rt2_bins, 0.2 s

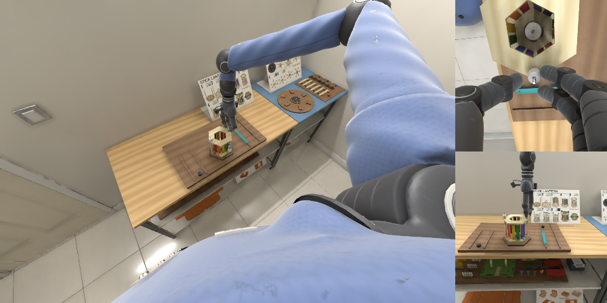R 729 -258 202, -6 -1 -100, 99 11 -6, 21, tips 0 -23 177, 15 21 178, -15 20 178. Base. Head -20 55. Camera 126 -31 883, 53 -19 -82, -34 -94 0

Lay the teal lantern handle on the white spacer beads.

0 133 114 136 130 126 158 221 128 128 128 128 128 128 128 128 128 128 128 128 128 128
